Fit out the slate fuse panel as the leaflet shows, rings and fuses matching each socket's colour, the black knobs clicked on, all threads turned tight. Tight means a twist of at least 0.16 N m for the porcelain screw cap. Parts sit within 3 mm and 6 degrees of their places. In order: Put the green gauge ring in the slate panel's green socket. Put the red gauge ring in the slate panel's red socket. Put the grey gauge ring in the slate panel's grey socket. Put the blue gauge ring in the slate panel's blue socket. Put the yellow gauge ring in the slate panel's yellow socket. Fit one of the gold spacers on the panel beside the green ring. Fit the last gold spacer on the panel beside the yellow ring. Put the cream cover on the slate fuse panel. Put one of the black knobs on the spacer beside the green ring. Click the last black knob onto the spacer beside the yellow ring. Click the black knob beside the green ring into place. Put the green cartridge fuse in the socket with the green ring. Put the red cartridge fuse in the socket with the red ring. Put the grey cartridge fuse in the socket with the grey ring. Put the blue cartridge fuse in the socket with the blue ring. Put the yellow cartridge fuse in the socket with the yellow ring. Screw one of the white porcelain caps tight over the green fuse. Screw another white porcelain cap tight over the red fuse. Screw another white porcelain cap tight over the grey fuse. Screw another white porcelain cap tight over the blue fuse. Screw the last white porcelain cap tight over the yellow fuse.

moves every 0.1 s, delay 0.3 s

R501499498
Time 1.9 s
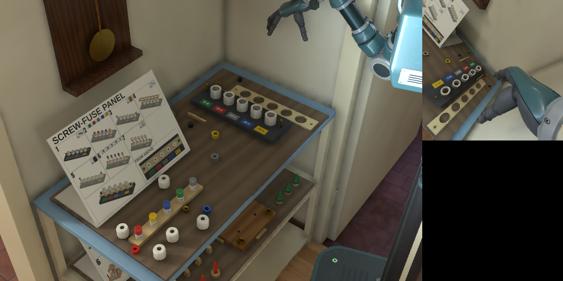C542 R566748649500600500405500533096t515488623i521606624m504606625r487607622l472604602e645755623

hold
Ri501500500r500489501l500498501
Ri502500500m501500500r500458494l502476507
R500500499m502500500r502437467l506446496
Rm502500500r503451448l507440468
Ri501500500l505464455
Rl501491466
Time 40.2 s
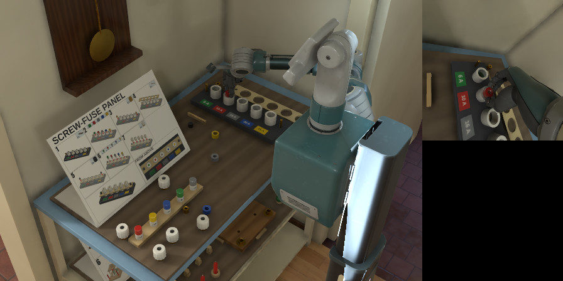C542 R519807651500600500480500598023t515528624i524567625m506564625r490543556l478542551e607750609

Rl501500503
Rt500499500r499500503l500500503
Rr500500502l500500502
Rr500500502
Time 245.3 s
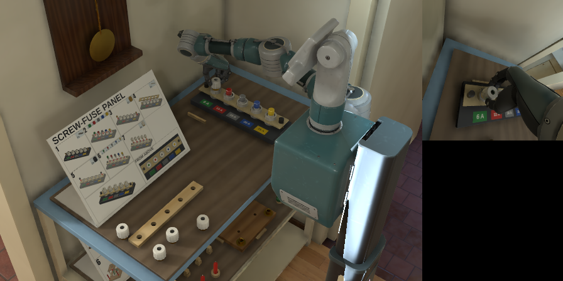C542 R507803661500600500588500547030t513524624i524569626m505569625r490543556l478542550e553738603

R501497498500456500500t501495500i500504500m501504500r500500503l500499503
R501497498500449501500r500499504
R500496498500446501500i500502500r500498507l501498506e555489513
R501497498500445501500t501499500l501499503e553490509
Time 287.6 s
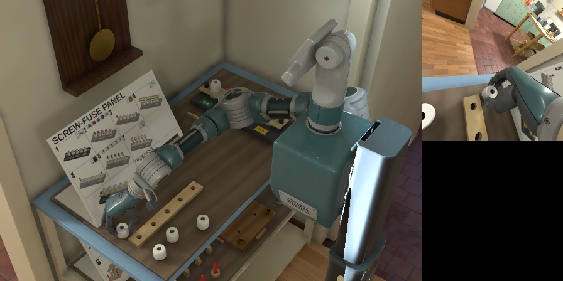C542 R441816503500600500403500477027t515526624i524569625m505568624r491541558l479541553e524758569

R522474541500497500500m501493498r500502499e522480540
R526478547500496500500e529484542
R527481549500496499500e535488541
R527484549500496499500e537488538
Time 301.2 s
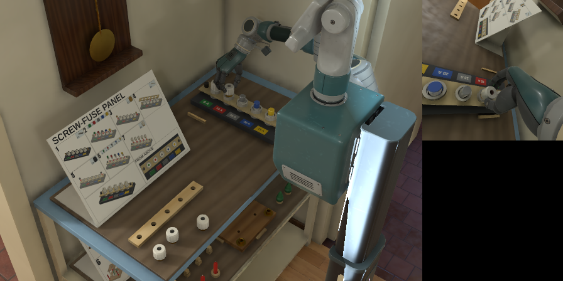C542 R519803652500600500410500456029t515525624i523569625m506568624r490540563l479539557e596733610

R500499499500537500500m500491497r500500497l500500498
R500499499500534500500l500500498
R500499499501532500500r500501497l500500498e508486501
R500500498501531500500
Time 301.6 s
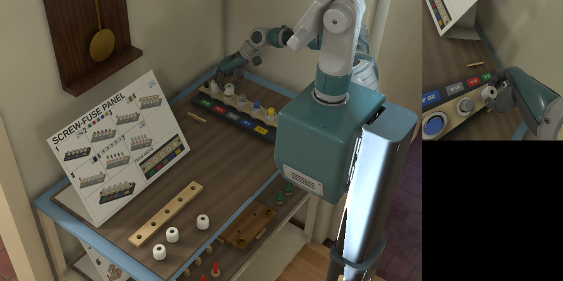C542 R519803652500600500402500520028t515526624i523569625m506569624r490540559l479539554e610728610

R500500498500530500500
R500500498500532500500r499501499l500501499
R500500499500536500500
R499500499501540500500
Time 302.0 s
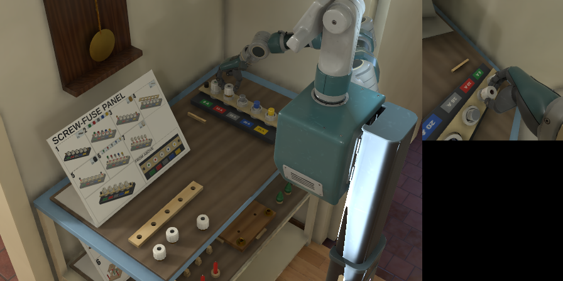C542 R519803651500600500418500558028t515526624i523569625m506569624r491541557l479539552e612724610

R499500500500546500500r500501499l500501499e479510502
R499500500500553500500
R500500500500558500500
R500500500500560499500e451514500
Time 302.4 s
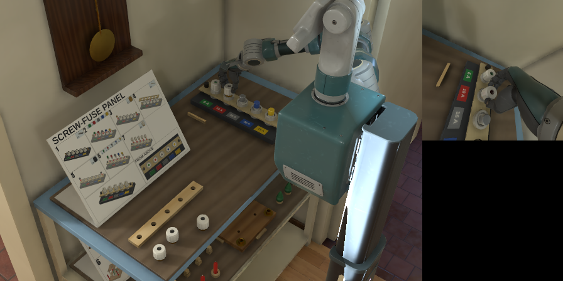C542 R519803651500600500455500589028t515526624i523568625m506568624r490542557l478540552e608727610

R500500500500561499500
R500500500500561499500
R500500500500560499500
R500500500499560499500
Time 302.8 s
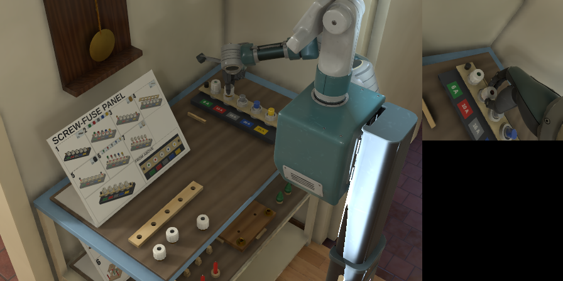C542 R518803651500600500543500590028t514525624i523567625m506568624r490542556l478541551e590733610

R501500499499548499500
R501500498500526500500t506520495i499494499r500501500l500501500
R501499498500508500500
hold
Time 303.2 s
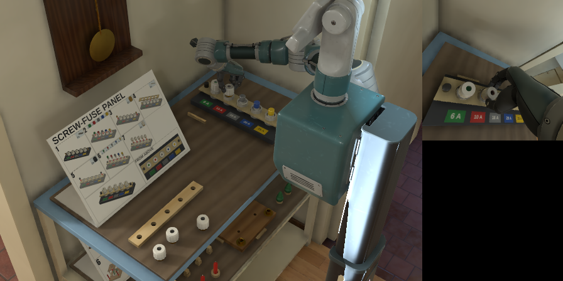C542 R518803652501600500592500539028t513525624i523567625m506568624r490542556l478541551e569738605

R501500499
Rt502515496i500494498m500494498
R501500499500499500500t501505499i500498499m500498499
R501499500499498500500t500499500i500501500m500501500
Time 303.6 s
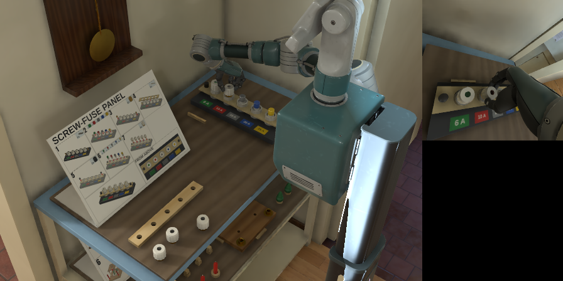C542 R518803651501600500593499537028t515525624i523568625m506568624r490543556l478542551e568738604

Rt500499500i500501500m500501500
R500499499500496500500t500499500i500502500m500502500
R500499498500479500500t501499500i500503500m500503500e518495507
R500498498500459500500t501497500i500504500m500504500
R501497498500448501500t500497500m500502500
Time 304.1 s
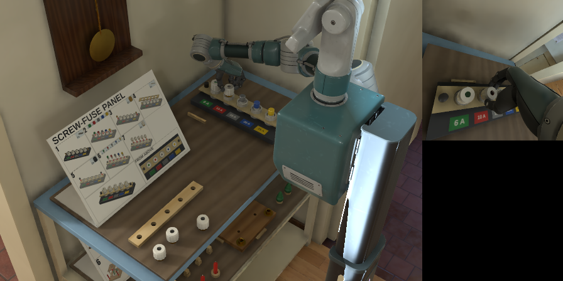C542 R519803652501600499592500539032t514522624i523569625m506569624r490543556l478542551e568738605

R501498497500446501500t500497500i500502500r500499502l500499501
R500498498500446500500m500501501r500498503l501498503e549487507
R500498498500446500500i500501501r500497504l501498506
R500497498500446501500r500499506l500500504
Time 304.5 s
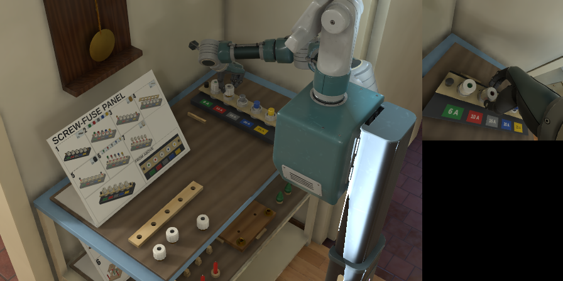C542 R519802652501600500558500581038t515520624i523573625m506573624r490543556l478542551e585735609

R500497498500446501500m500501500r500499505l500500502e543483500
R500498499500446501500r500500504l500500502
R500498499500448501500
R500499500500455501500r500500502e518487499
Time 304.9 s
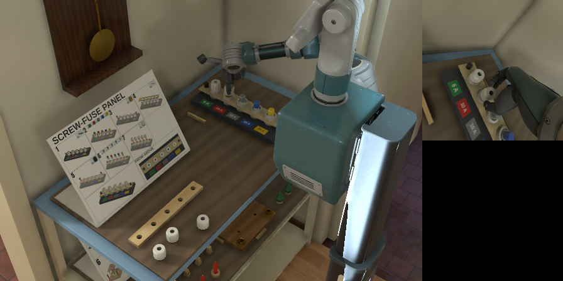C542 R519802651501600500478500598041t515519624i523574626m506574625r490540563l478540556e603729610

R500499500500463501500l500500501
R499498500499468501500
R500499500499470501500
R500499500500470501500
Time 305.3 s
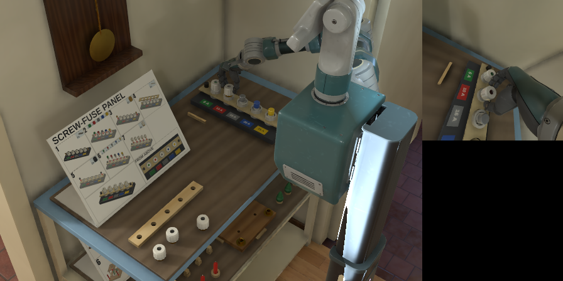C542 R519802651501600501424500565041t515519624i523574626m506575625r490540566l478540558e611723610

R500499499501470501500l501499501
R499499499501470501500
R499499499500466500500e487523497
R500499498500461500500
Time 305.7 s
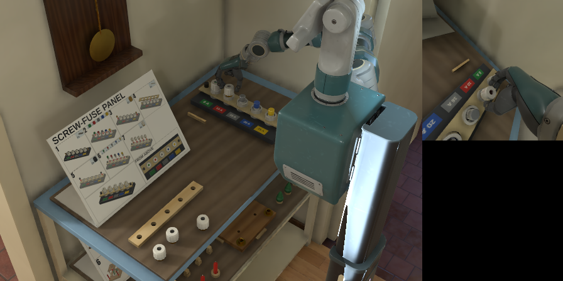C542 R519802652501600500406500534041t515519624i523574626m506575625r490540566l478540559e611723610

R501501497500456500500t500504500i500495499m500496500
R500500499500452501500t500509500i500493499m500491500
R500501499500454501500t500510500m500493500
R500500498500470500500t500504500i500501500m500495500
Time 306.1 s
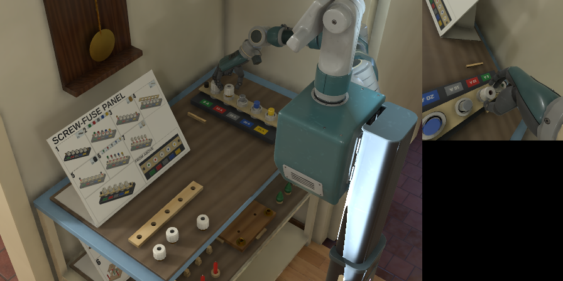C542 R519803652500600501402500479039t515519624i523573626m506574625r490540566l479539560e603731610

R501499497501492499500t500503499i500498500m500499499
R502499498501520499500t500511497i500494499m500496498r500500497l500501498
R502499498500541499500t501519494i499491498m500493497l501500497
R501499498500548500500t502520494i499492498m500492497r500500497l501500497
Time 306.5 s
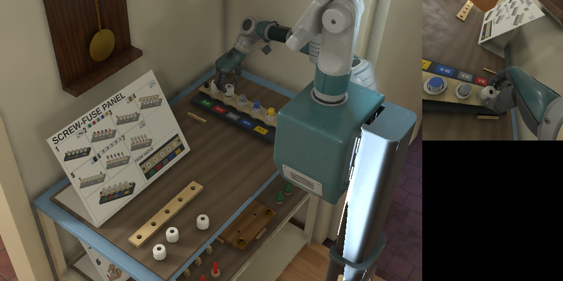C542 R519803652499600500419499441030t516524625i523570625m506567625r490540566l479539560e589734610

R500499498500544500500i499490498m500490497r500500497l501500498
R500499498501541500500r500500497l500500498e526485500
R500499498501538500500r500500497l500500498
R500499498501535500500t504519495r500500497l500500498
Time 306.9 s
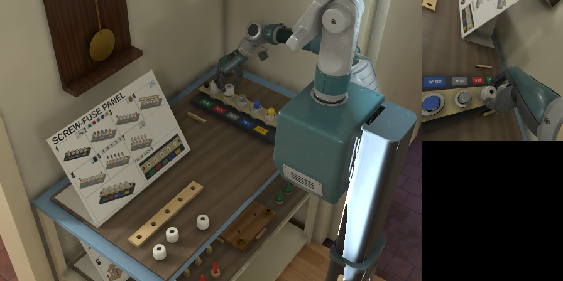C542 R519803652500600500400500493027t514527624i524569625m506568625r490540562l479539556e606732609

R500500498500533500500
R500500498500533500500r500501498l500501498
R499500497500534500500
R499500497501536500500
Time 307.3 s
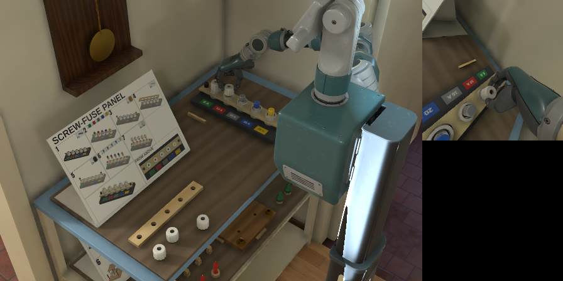C542 R519803652501600500407501536027t515526624i524569625m506568625r491540559l479539554e612726609

R499499498501539500500r499501498l500501499
R499500498500546500500
R498500499500554500500
R498500499500559500500r500502499l500501499
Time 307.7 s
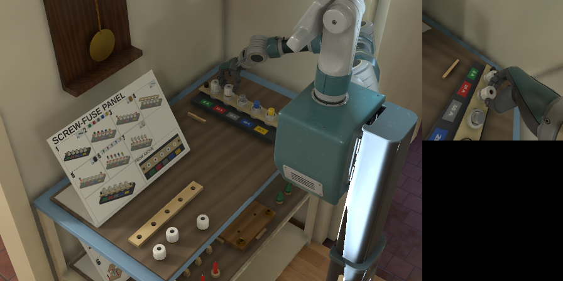C542 R519803651501600500439500579027t515526624i524568625m506567625r490541557l479541552e611728609

R498500499500560500500
R499500499500560499500
R499500499500560499500e442514493
R499500500500561499500
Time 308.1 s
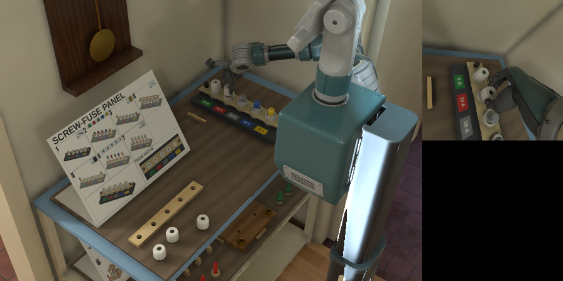C542 R519803651500600500501500600027t514525624i524568625m506567625r490542556l478542551e597736609

R499500500500558499500t506521494m500492497
R499500499500540499500
hold
hold
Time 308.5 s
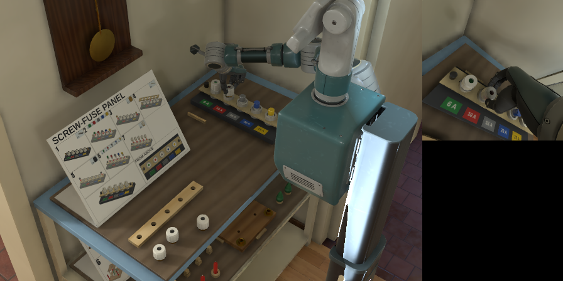C542 R519803651500600500581500559027t512525624i524567625m506567625r490543556l478542551e575741605

R500500499499500501500
Rt508520494
hold
R500499500500499500500t504512498i499495499m500495499
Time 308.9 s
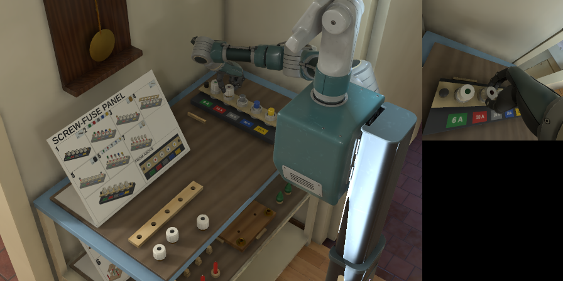C542 R519803651501600500589499546027t513525624i524568625m506567625r490543556l478542551e570742604

R500499500500498500500t499501500i500499500m500499500
Rt499499500i500501500m500501500
Rt499499500m500502500
R499499499500490500500t500499500i500502500m500503500
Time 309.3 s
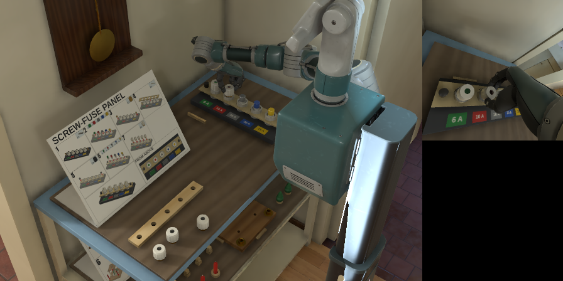C542 R519803651501600500589499547028t515525624i524568625m506567625r490543556l478542551e571742604

R500498498500471500500t500498500i500503500m500503500
R501498498500454500500t501496500i500505500m500506500r500499502l500499501e544492512
R502497498500447500500r500498506l501498505
R501497498500446500500t501498500m500503500r500499505l500498504
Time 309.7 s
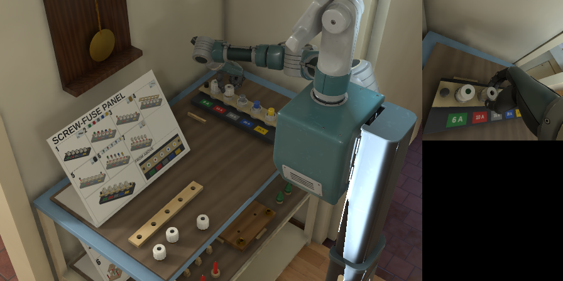C542 R518803652501600500579499561034t513522625i524571626m506571625r490543556l478542551e575741605

R500498498499446500500t501499500r500499503l501498504
R500498498499446500500r500500502l501498503e546484503
R500498498500446501500r500500502l501499503
R500498498500446501500r500500502
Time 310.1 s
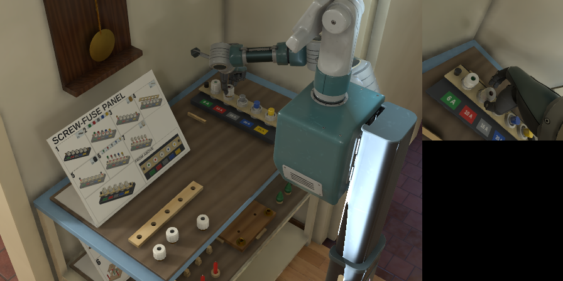C542 R519802652501600500517500598041t514519625i524574626m506575625r490541561l478539555e595737609

R500499499499446501500r500500502e531482499
R500500499499450501500r500500502l500500501
R500499501500459502500r500500502e511485501
R500499500500465501500l500501501
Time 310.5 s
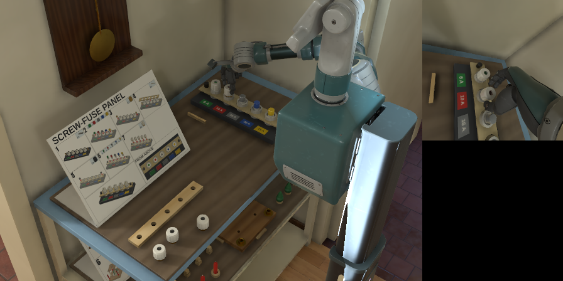C542 R519803651502600500446501584041t515519625i524575626m506575625r490541564l479538558e610730609

R500498500500468501500r500499501
R500499499500469501500
R500499500500469501500
R500499499500468501500t500501500i500499500m500499500
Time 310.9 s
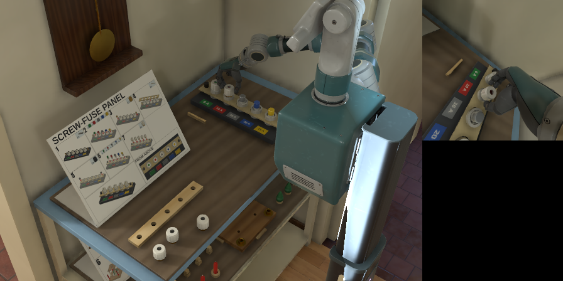C542 R519803651501600500411501545041t515519625i524575626m506575625r490541566l479539559e612726609

R499499498500464501500t500506500i500494500m500494500e481521499
R499500498500459500500m500489500
R500501498500461500500t500505500i500494500m500495500
R500499498500476501500t500505500i500499500m500499500
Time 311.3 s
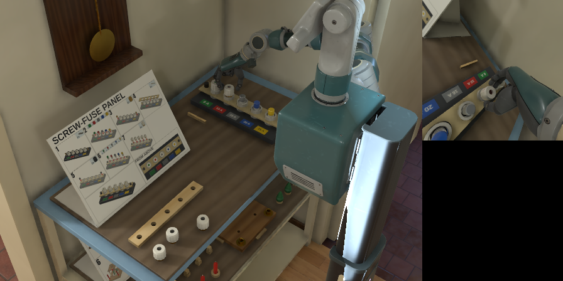C542 R519803652500600501400500502038t515521625i524573626m506573625r490540566l479539559e608730609

R501499498500497500500t500505499i499497499m500498499
R502499499501521499500t501513497i499494499m500494498r500500497l500500498
R501500499501537499500t501516496i499492498m500492497
R501500498501541500500t501513496i499493498r500500497l501500497
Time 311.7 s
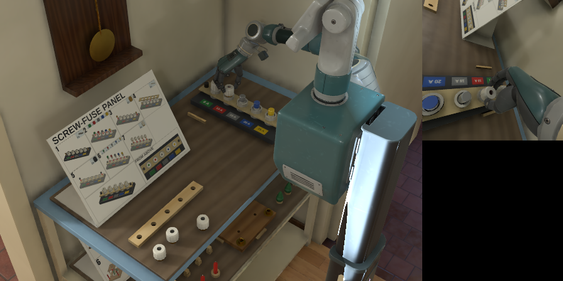C542 R519803652499600500405499468030t515524625i524569626m506568626r490540566l479539559e601734609

R500500498500537500500t501514496i499492498m500491497r500500497
R500500499500533500500t502516496i499491498r500500497l501501498
R500500499500532500500t503518495i499490498m499490497r500500497l500500498
R500500498501532500500t503514497i499493499m499492498r500500497l500500498e503493501
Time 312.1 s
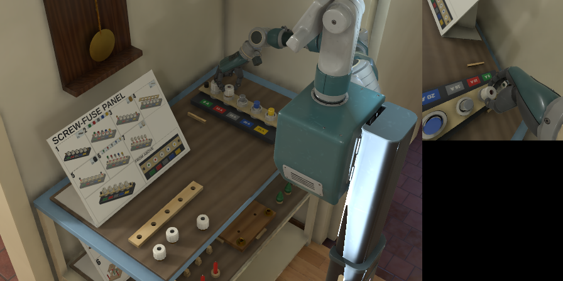C542 R519803651501600500402500519027t514526624i524568625m506568625r490540562l479539556e611730609

R500500498500533500500t502513497i498494499m500493498l500500498
R500500498500533500500i498494498r500501498l500501498
R500500498500536500500t502515496i498493498m500492497l500501498
R500500499501545500500t502514496i499493498r499501498
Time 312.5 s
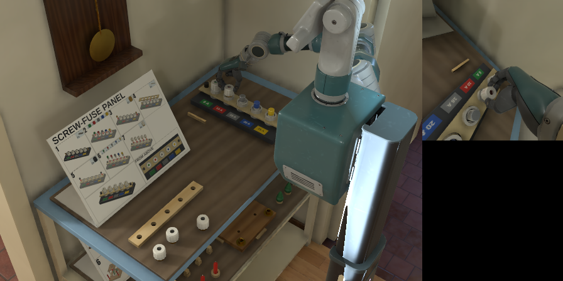C542 R519803651500600500419500559027t515525624i524568626m506567625r491540559l479540554e613727609

R500500499500553500500t503517496i499492498m499491497r499501499l500501499
R500500499500558500500t502519495i499491498l500501499e461517501
R500500499500560499500r500502499
R499500499500560499500
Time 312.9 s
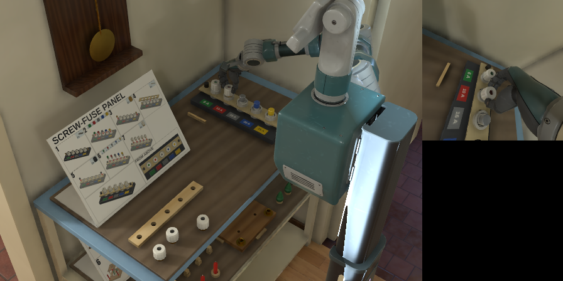C542 R519803651500600500466500594027t515525624i524568625m506567625r490541557l478541552e607732609

R500500499500560499500
R500500499500560499500e441512491
R500500498499555499500
R500500498499536499500
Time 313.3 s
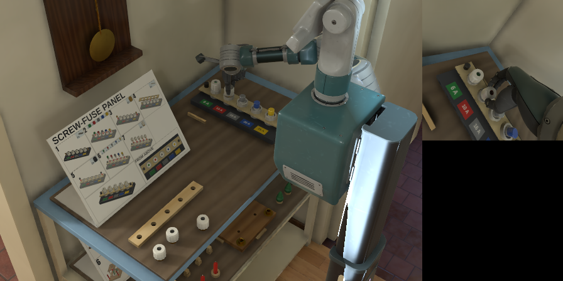C542 R519803651500600500545500589027t514525624i524567625m506567625r490543556l478542551e588739608

Rt505520495
hold
hold
Rt503518495
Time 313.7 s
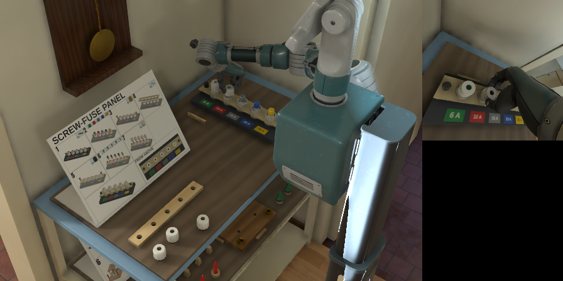C542 R519803651501600500583500555027t513525624i524567625m506567625r490543556l478542551e573741605

R500500499500499500500t501509498i499496499m500496499
R500499499500498500500t499500500i500501500m500501500
Rt500499500
R500499498500496501500t500499500i500501500m500502500
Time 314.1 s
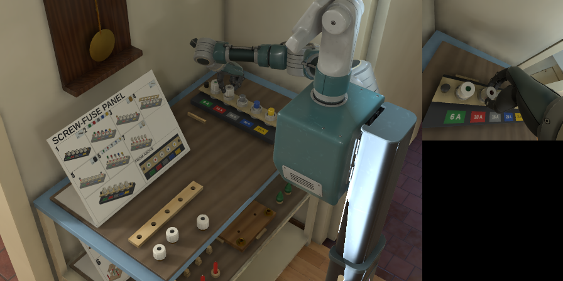C542 R519803651501600499583500556028t514525624i524568625m506567625r490543556l478542551e573741605

R500499499500477501500t500498500i500502500m500502500
R500498499501456500500t500497500i500503500m500503500e542493509
R501497499501443500500t500495500i500506500m500506500r500498503l500499501
R502497498500441500500t501497500i500504500m501505500r500498506l501498505
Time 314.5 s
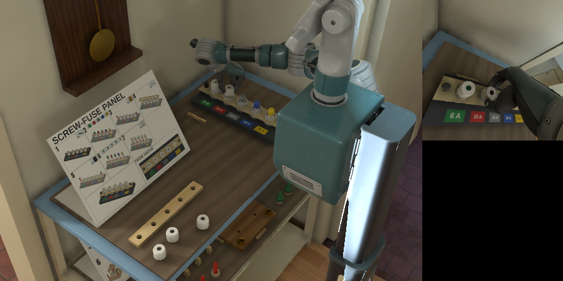C542 R518803651500600499576500565032t514523624i524570626m505570625r490543556l478542551e577741606

R501497498500440500500r500500505l500499504e553483505
R500498498500441501500r500500503l501498504
R500498498500442501500r500500502l501498503
R500499499500443501500r500500502l501499503e533480500
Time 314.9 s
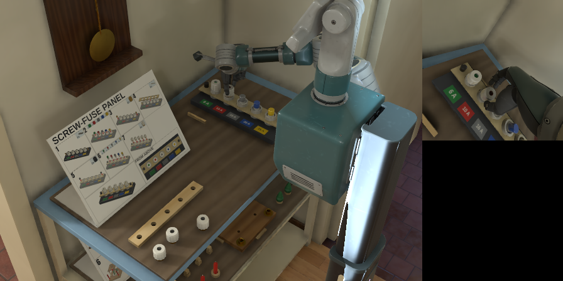C542 R519803651501600500496500600041t515519624i524575626m506575625r490541561l478540555e598736609

R500498499500451501500m500499500r500500502
R500498500500460501500r500500502
R500499499499466501500l500500501
R501500500500468501500r500499501
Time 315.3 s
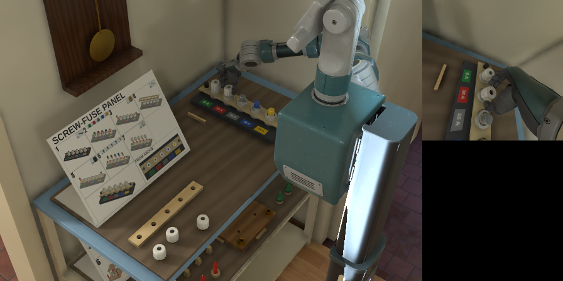C542 R519803651501600501431500572041t515519624i524575626m506575625r490541564l479539558e611728609

R500499500500468501500r500499501
R500499500500468501500
R499498499500468501500
R500500498500466500500t500506500i500494500m500495500
